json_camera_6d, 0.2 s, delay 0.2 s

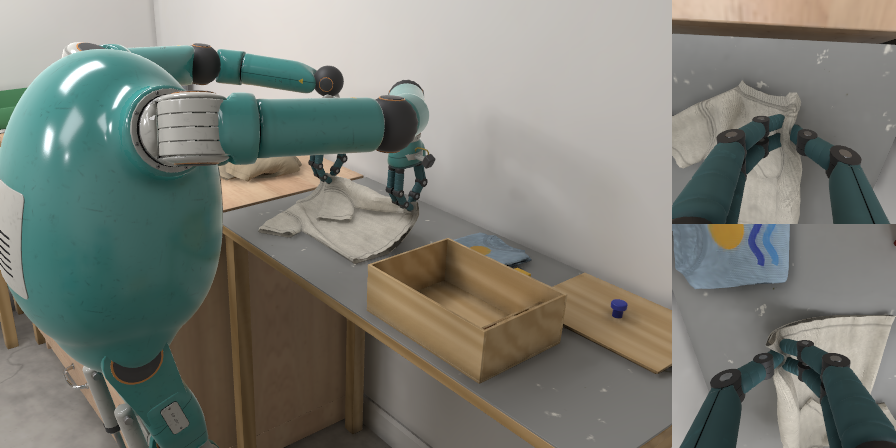R 156 -47 1585, 6 90 43, -80 30 -52, 0, tips 0 -8 145, 12 4 146, -12 4 146. L -19 -118 1792, -1 92 40, 81 -23 54, 0, tips 0 11 145, 12 -6 147, -12 -6 146. Base. Camera 677, 1 -92 -40
{"right": {"position": [0.156, -0.047, 1.585], "rotation": [0.592, 0.317, -0.741, -0.804, 0.296, -0.516], "gripper": 0.000, "thumb": [0.000, -0.008, 0.145], "index": [0.012, 0.004, 0.146], "middle": [-0.012, 0.004, 0.146]}, "left": {"position": [-0.019, -0.118, 1.792], "rotation": [-0.589, -0.328, 0.738, 0.808, -0.232, 0.542], "gripper": 0.000, "thumb": [0.000, 0.011, 0.145], "index": [0.012, -0.006, 0.147], "middle": [-0.012, -0.006, 0.146]}, "base": [0.000, 0.000, 0.000]}

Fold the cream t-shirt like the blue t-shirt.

{"right": {"position": [0.173, -0.023, 1.608], "rotation": [0.592, 0.324, -0.738, -0.802, 0.333, -0.497], "gripper": 0.000, "thumb": [0.000, 0.023, 0.124], "index": [0.012, -0.021, 0.132], "middle": [-0.012, -0.020, 0.132]}, "left": {"position": [-0.005, -0.099, 1.810], "rotation": [-0.589, -0.328, 0.738, 0.808, -0.235, 0.540], "gripper": 0.000, "thumb": [0.000, -0.021, 0.125], "index": [0.012, 0.022, 0.131], "middle": [-0.012, 0.018, 0.132]}, "base": [0.000, 0.000, 0.000]}
